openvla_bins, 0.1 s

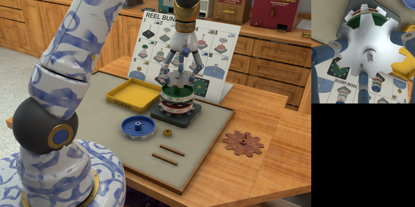R 85 -92 929, -1 85 53, -85 -29 44, 76, tips 0 -34 146, 46 26 147, -44 27 147. Base. Camera 572, 1 -85 -53

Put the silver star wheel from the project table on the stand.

128 130 129 128 128 128 110 128 128 128 128 128 128 128 128 128 128 128 128
